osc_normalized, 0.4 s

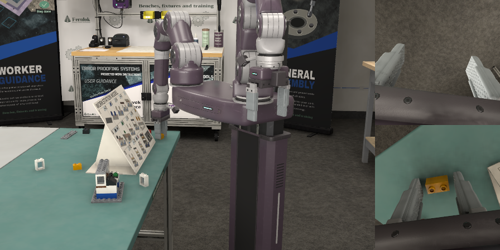R -28 -528 779, 0 -1 -100, 86 51 0, 48. L 218 417 1090, 1 1 -100, -100 2 -1, 94. Base. Camera 1060 1276 1360, -55 -80 -25, -82 57 0

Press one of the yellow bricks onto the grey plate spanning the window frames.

[0.005, 0.001, 0.000, 0.000, 0.013, 0.000, 0.82, 0.000, 0.000, 0.000, 0.000, 0.000, 0.000, -1.00, 0.000, 0.000, 0.000]
